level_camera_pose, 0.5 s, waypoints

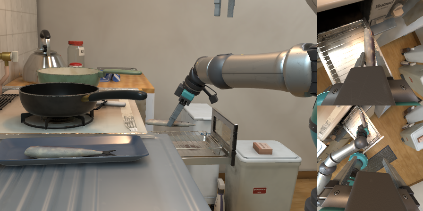R 206 -48 1188, 0 100 0, 60 0 80, 80. L 57 321 1223, -42 86 28, 21 -20 96, 32. Camera 1061, 1 21 98, 100 -4 0
R552488547500600500560500580080 L514580556458586528521480596032

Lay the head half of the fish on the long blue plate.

R551488547 L515549525460588527522480596031
